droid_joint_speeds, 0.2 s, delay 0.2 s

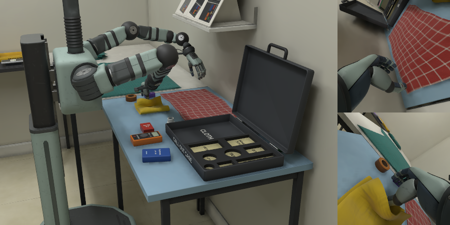R joints 109 10 59 109 5 0 -79, 369 158 831, 0 29 -96, 0 96 29, 54, tips 13 6 104, 18 73 105, 3 73 105, -10 73 102. L joints 114 18 5 45 -43 -51 -57, 658 222 891, 17 4 -99, -26 97 0, 49, tips 12 -9 104, 18 -70 105, 3 -70 105, -11 -70 102. Torso joints 614. Base. Camera -77 -1637 1484, 28 89 -37, 95 -31 -2

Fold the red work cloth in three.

[-0.08, -0.04, 0.03, -0.08, -0.08, 0.00, -0.02, 0.33, 0.000, 0.000, 0.000, 0.000, 0.000, 0.000, 0.000, 0.000, 0.000, 0.000, 0.000, 0.000, 0.00, 0.00, 0.00, 0.00, 0.00, 0.00, 0.00, 0.40, 0.000, 0.000, 0.000, 0.000, 0.000, 0.000, 0.000, 0.000, 0.000, 0.000, 0.000, 0.000, 0.000, 0.000, 0.000, 0.00]
